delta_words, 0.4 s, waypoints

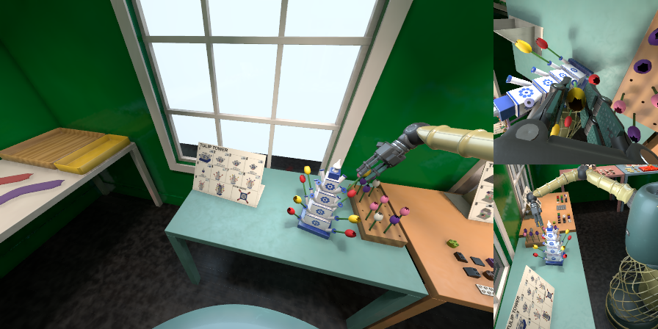R 533 507 590, -55 84 -3, 80 51 -30, 28. Base. Camera 792, 0 61 79, 100 0 0

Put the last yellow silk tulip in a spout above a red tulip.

R left 9 down 10 near 5 close 3 B500500500
